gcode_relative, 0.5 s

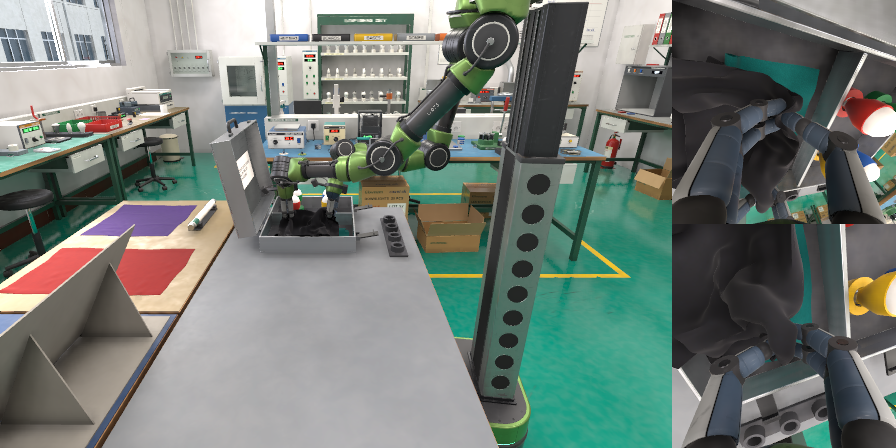R 522 -41 97, 18 -22 -96, -2 -98 22, 0, tips 0 -6 141, 12 7 144, -12 8 144. L 674 -22 97, 4 -25 -97, 26 -93 25, 0, tips 0 5 141, 12 -6 144, -12 -8 144. Base. Camera 290 1317 634, 14 -91 -39, -99 -15 -1

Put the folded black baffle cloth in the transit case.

T1 G91 G1 X5.6 Y-38.3 Z-32.6 A-3.4 B-1.6 C-1.0 S0.0
T2 G91 G1 X5.6 Y-38.2 Z-33.5 A-2.5 B-4.9 C3.4 S0.0
